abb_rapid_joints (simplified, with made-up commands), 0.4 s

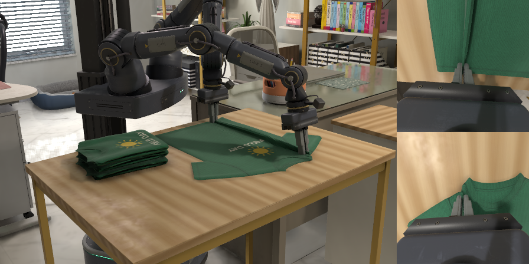R joints 1 82 -22 27 -4 60 28, 731 -271 16, 18 -11 -98, -50 -87 0, 5. L joints -35 61 3 106 -38 31 42, 358 -54 16, 1 0 -100, -50 -87 0, 4. Torso joints 542. Base. Camera 958 -1603 531, -37 87 -32, 92 38 -3
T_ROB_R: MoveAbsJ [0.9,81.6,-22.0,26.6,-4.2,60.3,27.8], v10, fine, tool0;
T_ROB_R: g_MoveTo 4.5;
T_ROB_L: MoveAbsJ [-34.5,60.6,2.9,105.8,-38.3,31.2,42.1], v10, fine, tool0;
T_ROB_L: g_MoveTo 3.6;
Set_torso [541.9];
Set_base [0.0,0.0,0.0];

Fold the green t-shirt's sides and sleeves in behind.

T_ROB_R: MoveAbsJ [-0.4,78.3,-21.8,30.5,-4.1,59.0,27.9], v50, fine, tool0;
T_ROB_R: g_MoveTo 0.0;
T_ROB_L: MoveAbsJ [-34.9,57.7,3.7,106.4,-37.3,34.3,41.5], v50, fine, tool0;
T_ROB_L: g_MoveTo 0.0;
Set_base [-0.1,-0.1,0.0];
